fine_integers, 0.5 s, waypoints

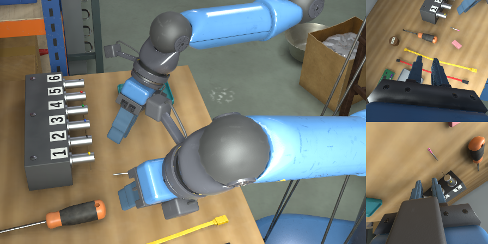R 566 -126 60, 46 1 -89, 58 75 31, 24. L 614 151 174, 31 -56 -77, -95 -18 -26, 24. Camera 759 638 710, -31 -72 -62, -93 37 4
56574,-12566,5983,9498,25120,2481,2418,61420,15141,17370,20468,-18594,9545,2430

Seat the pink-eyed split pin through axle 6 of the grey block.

55656,-7014,3537,2572,26393,-461,2418,61415,15133,17363,20463,-18595,9553,2430
